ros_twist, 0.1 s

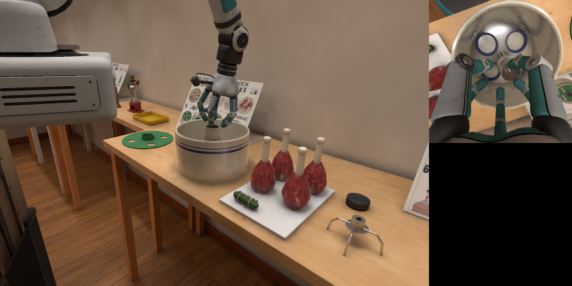R 462 288 1044, -15 10 -98, 73 68 -5, 51, tips 0 -34 146, 32 -11 146, 20 27 146, -20 27 146, -32 -11 145. Base. Camera 170 -446 1269, 34 87 -36, 93 -36 2

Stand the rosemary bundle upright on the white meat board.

twist: {linear: {x: 0.008, y: -0.232, z: 0.009}, angular: {x: -0.05, y: -0.16, z: 0.63}}
gripper: {position: 0.054}
thumb: {thumb_x: 0.000, thumb_y: -0.014, thumb_z: 0.001}
index: {index_x: 0.000, index_y: 0.000, index_z: 0.000}
middle: {middle_x: 0.005, middle_y: 0.009, middle_z: 0.002}
ring: {ring_x: 0.000, ring_y: 0.000, ring_z: 0.000}
little: {little_x: 0.000, little_y: 0.000, little_z: 0.000}
cmd_vel: {linear: {x: 0.000, y: 0.000}, angular: {z: 0.00}}
